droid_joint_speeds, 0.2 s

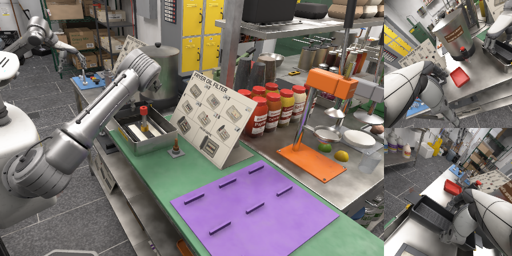R joints 123 22 -124 77 0 29 122, 600 207 91, 0 3 -100, 17 98 3, 53, tips 13 15 134, 26 84 136, 6 85 135, -11 85 131. L joints 7 92 35 124 93 -94 36, 463 491 232, 0 0 -100, -100 0 0, 104, tips 9 10 133, 25 -112 135, 7 -113 135, -11 -113 131. Torso joints 586. Base. Camera -10 -840 676, 61 60 -51, 72 -69 4

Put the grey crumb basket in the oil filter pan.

[-0.09, 0.00, 0.03, 0.05, -0.01, -0.10, -0.05, 0.63, 0.000, 0.000, 0.000, 0.000, 0.000, 0.000, 0.000, 0.000, 0.000, 0.000, 0.000, 0.000, 0.00, -0.01, 0.02, 0.00, 0.00, -0.01, -0.01, 0.00, 0.000, 0.000, 0.000, 0.000, 0.000, 0.000, 0.000, 0.000, 0.000, 0.000, 0.000, 0.000, 0.000, 0.000, 0.000, 0.00]
